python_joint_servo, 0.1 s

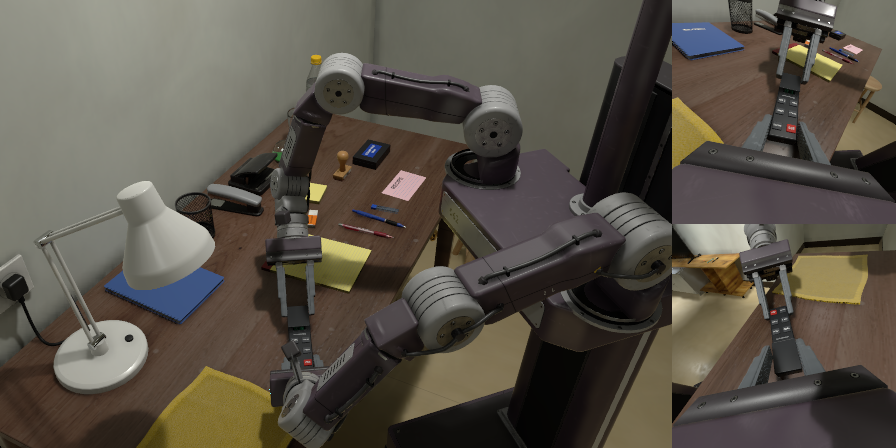R joints 26 71 92 66 56 21, 458 -157 42, 18 76 -63, 97 -23 -1, 42. L joints -2 94 45 60 73 43, 484 -45 18, -20 -82 -54, -97 24 0, 43. Torso joints 672. Camera 679 677 918, -27 -75 -61, -94 33 1
right.servo_j([0.446, 1.243, 1.601, 1.148, 0.982, 0.358])
right.gripper.move(0.042)
left.servo_j([-0.039, 1.635, 0.781, 1.039, 1.271, 0.750])
left.gripper.move(0.043)
torso.move(0.672)

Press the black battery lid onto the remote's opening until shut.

right.servo_j([0.441, 1.267, 1.591, 1.162, 0.975, 0.343])
right.gripper.move(0.037)
left.servo_j([-0.039, 1.635, 0.783, 1.038, 1.271, 0.750])
left.gripper.move(0.037)
